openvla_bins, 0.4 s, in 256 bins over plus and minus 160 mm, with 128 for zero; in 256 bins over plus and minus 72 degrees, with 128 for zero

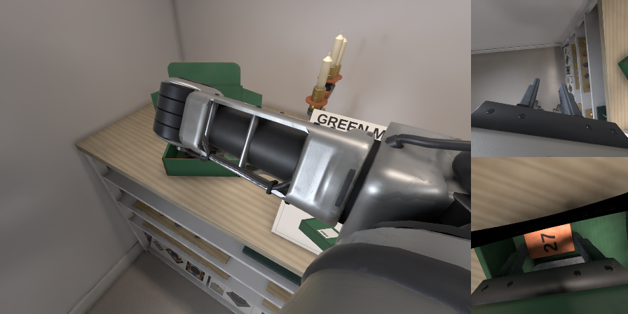R -125 -34 735, 1 56 83, 100 2 -3, 89. L -368 114 267, -24 50 83, 77 -43 48, 39. Base. Head -40 42. Camera 488, 0 -74 -67

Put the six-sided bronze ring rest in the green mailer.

128 128 129 128 128 128 242 128 128 128 128 128 128 91 128 128 128 128 128
